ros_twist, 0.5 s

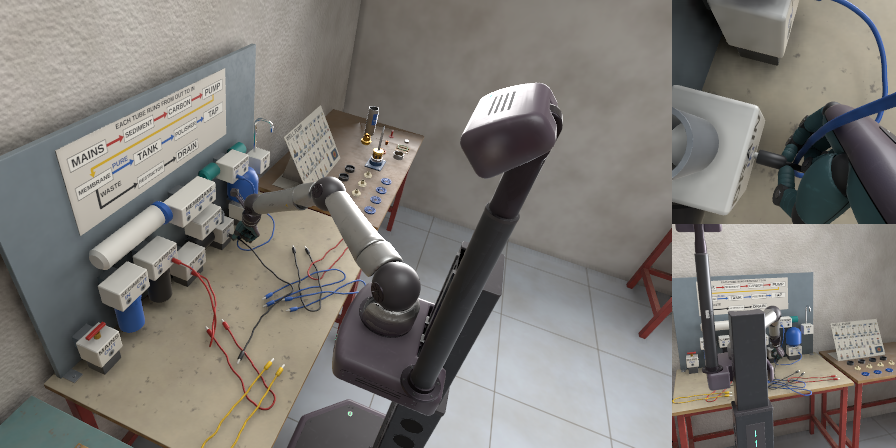R 693 -330 50, 44 41 -80, -11 -86 -50, 0, tips 15 39 105, 19 57 108, 7 45 62, -10 42 56, -22 42 51. Base. Camera 44 754 1161, 19 -76 -62, -93 -35 14

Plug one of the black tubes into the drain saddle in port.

twist: {linear: {x: 0.001, y: 0.005, z: -0.004}, angular: {x: 0.00, y: 0.00, z: 0.00}}
gripper: {position: 0.000}
thumb: {thumb_x: 0.000, thumb_y: 0.000, thumb_z: 0.000}
index: {index_x: 0.000, index_y: 0.000, index_z: 0.000}
middle: {middle_x: 0.000, middle_y: 0.000, middle_z: 0.000}
ring: {ring_x: 0.000, ring_y: 0.000, ring_z: 0.000}
little: {little_x: 0.000, little_y: 0.000, little_z: 0.000}
cmd_vel: {linear: {x: 0.000, y: 0.000}, angular: {z: 0.000}}
